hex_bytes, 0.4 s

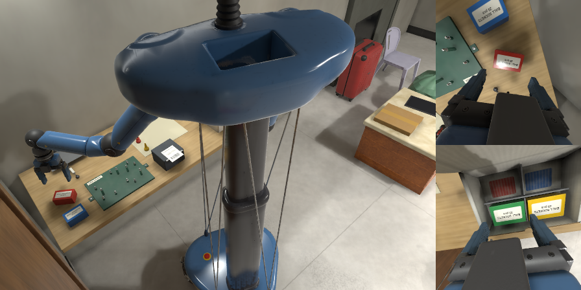R -16 1083 1349, -8 99 8, 75 0 66, 90. L -749 1047 883, 2 99 -12, -99 0 -11, 94. Base. Camera 2049, -3 70 71, 100 4 0

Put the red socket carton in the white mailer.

7329894D57BE86C92400B7FC7F786D80080080000D800800800
